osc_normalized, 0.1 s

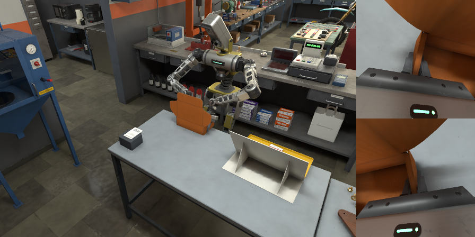R 473 -91 823, 46 3 -89, 5 -100 0, 9. L 460 141 825, 47 3 -88, 6 -100 0, 14. Base. Camera 1669 894 1883, -63 -53 -56, -63 78 -3

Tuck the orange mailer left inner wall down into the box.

[0.000, 0.000, 0.000, 0.000, 0.000, 0.000, 0.86, 0.000, 0.000, 0.000, 0.000, 0.000, 0.000, 0.77, 0.000, 0.000, 0.000]
